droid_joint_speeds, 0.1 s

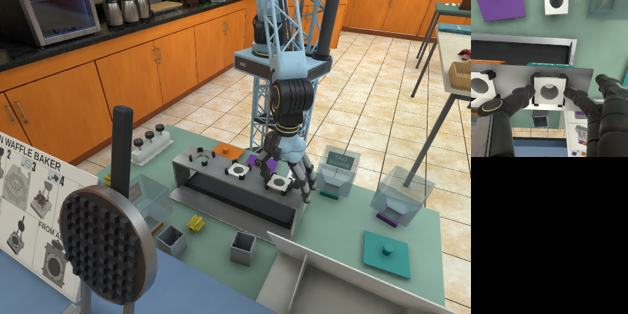R joints -30 44 16 98 -17 40 -50, 572 467 163, 0 0 -100, -27 96 0, 52, tips 0 -39 176, 30 94 176, 0 37 178, -30 94 176. Torso joints 515. Camera 1123 800 732, -58 -54 -61, -69 72 2

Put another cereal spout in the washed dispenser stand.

[0.00, 0.00, 0.00, 0.00, 0.00, 0.00, 0.00, 0.74, 0.000, -0.060, 0.010, 0.000, 0.000, 0.000, 0.000, 0.080, 0.020, 0.000, 0.000, 0.000, 0.000]
